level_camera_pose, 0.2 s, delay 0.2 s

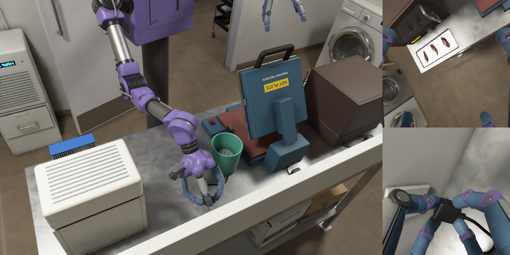R 113 901 523, 37 76 -54, -1 58 81, 37, tips 0 -27 178, 27 0 177, -1 30 178, -25 -1 177. L 467 619 1317, 37 90 -23, -75 14 -65, 195, tips 0 110 179, 110 0 179, 0 -110 179, -110 0 179. Camera 1881, 4 72 69, 100 -6 0
R528725381537576446499558581037t500500500i500500500m500500500r500500500 L617655579537590477425514435195t500500500i500500500m500500500r500500500

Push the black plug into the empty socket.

R533722380545553428510577563022t500536475i455497466m505451463r545502465
